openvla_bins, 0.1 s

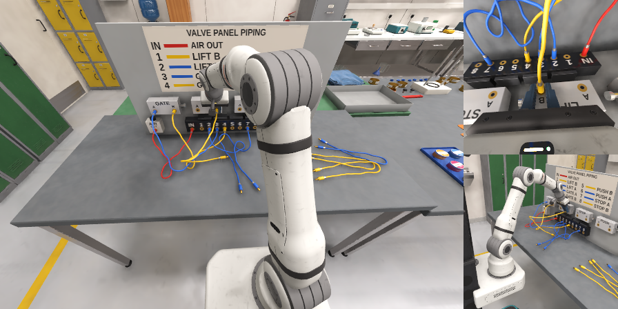R -71 -206 777, -2 23 97, -100 3 -3, 18. Base. Head -3 46. Camera 597, 0 -70 -72

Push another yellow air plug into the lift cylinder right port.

128 128 128 128 128 128 65 128 128 128 128 128
